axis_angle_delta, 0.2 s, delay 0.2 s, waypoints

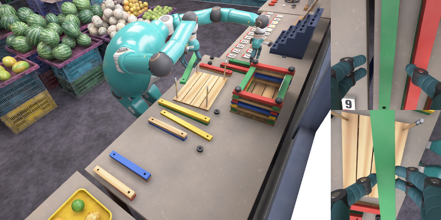R 381 -62 989, 0 -1 -100, -99 -14 0, 22, tips 0 -20 145, 12 20 146, -12 19 146. L 660 296 866, 0 1 -100, -14 -99 -1, 62, tips 0 40 145, 12 -39 147, -12 -39 147. Base. Camera 745 -940 1585, -39 61 -69, 89 45 -10

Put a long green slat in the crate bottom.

right position: -1.1 4.0 0.1; rotation: 0.06 -0.01 -1.00 11.5; gripper: 0.8; thumb: 0.0 1.9 -0.8; index: 0.0 -1.6 -0.6; middle: 0.0 -1.6 -0.6
left position: 0.0 0.0 0.0; gripper: 6.2; thumb: 0.0 0.0 0.0; index: 0.0 0.0 0.0; middle: 0.0 0.0 0.0
base: 0.1 0.1 0.0
